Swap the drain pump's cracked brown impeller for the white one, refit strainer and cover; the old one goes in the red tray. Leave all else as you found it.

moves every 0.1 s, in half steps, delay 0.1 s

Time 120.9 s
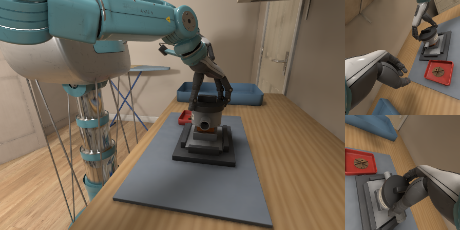C521 R524541379499600499593501537089t512491624i522596626m504595625e448487322 L529523447507599491437512577015t516468624i521438625m504438625e491460538

R504502500501548497500
R503502501499546498500t508557498
R503502501499546498500e504518529
R504502500501544497500t510556498
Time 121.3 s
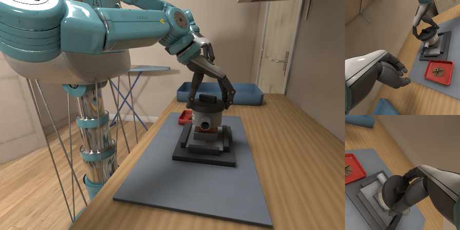C521 R524541379499600499600501501089t511492624i522596626m504595626e447493328 L529523447507599491437512577015t516468624i521438625m504438625e491460538

R504502500501544497500
R504502500499546498500t512556498
R504502500499546498500
R503502497499538498500t519556499m499483499
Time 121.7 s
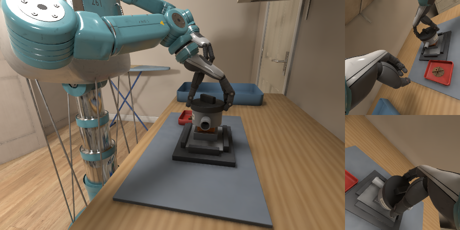C521 R524541379499600500596501472088t505492623i524595626m505596626e448496334 L529523447507599491437512577015t516468624i521438625m504438625e491460538

R501502497500488500500t525556499m498482499
Rt530555499i493464497m497481498
hold
hold
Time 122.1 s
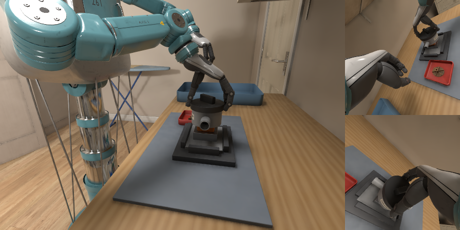C521 R524541379499600500596501473088t509492624i524595626m504595626e448496334 L529523446507599491437512577015t516468624i521438625m504438625e491460538

Rt522557498m499484499
R501500502500500500500
hold
Rt522556497i496463497
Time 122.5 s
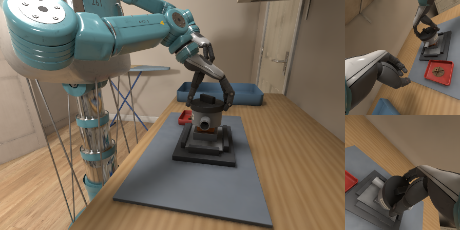C521 R524541379498600500597502476088t511492624i522595626m503595626e448496333 L529523447507599491437512577015t516468624i521438625m504438625e491460538

hold
Rt514537503i497475500m500489500 Lt500504500i500496500m500496500
R502502504499514498500t503508502i499494501m500497500 Lt500510500i500490500m500491500
R502502504499516498500t499499500i501501500m500501500 Lt500515500i500485500m500486500
Rt501499499i500502500m500501500 Lt500515500i500486500m500486500
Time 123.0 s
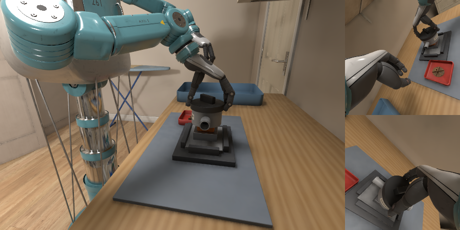C521 R524541379498600500597502476090t512491624i522596626m503595626e448496334 L529523447507599491437512577023t515472624i521434625m504434625e491460538

Rt502499499i500502500m500502500
Rt502498499i500502500m500502500
R500498500t502492496i500508499m500510500
R500488500t501489495i499513496m501514497
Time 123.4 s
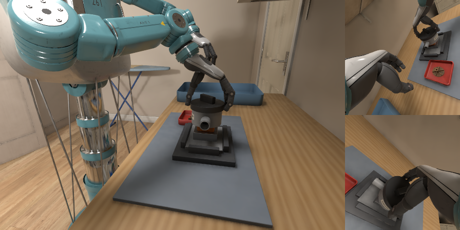C521 R525541379499600500596501471095t512488622i522599625m503598626e448497335 L529523447507599491437512577051t515486625i522421625m504420625e491460538

R500474500t502492496
R499462498500496500500t502498499m501506497
R496452495500488500500t502502501
R485442485500480500500t501503502
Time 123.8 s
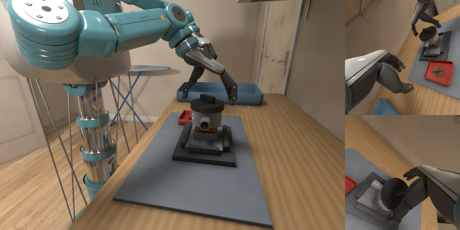C521 R524536379499600500596501472096t514479618i522611622m504611623e449495334 L529523447507599491437512577051t515487625i522420625m504420625e491460538

R468440468500476500500i500500499
R448456447500474500500
R430476433500474500500e428458412
R423486427501472502500
